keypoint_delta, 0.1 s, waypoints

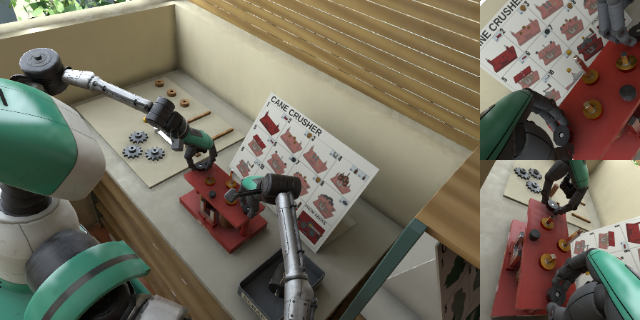R 88 708 568, -1 100 -1, -29 1 96, 22, tips 15 29 123, 23 66 125, 6 66 125, -10 40 58, -21 40 53. L -52 709 720, -1 100 -1, -93 -2 -36, 21, tips 16 -28 124, 24 -64 125, 6 -65 125, -10 -40 59, -21 -39 54. Base. Camera 846, 6 68 73, 100 -9 0

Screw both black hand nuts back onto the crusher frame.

R500500499479500515522499488t501509497i499494498m500495499r500500499l500501499 L498500502514501520491500477t499488497i499506499m500506498r500499498l500499499 B500500500
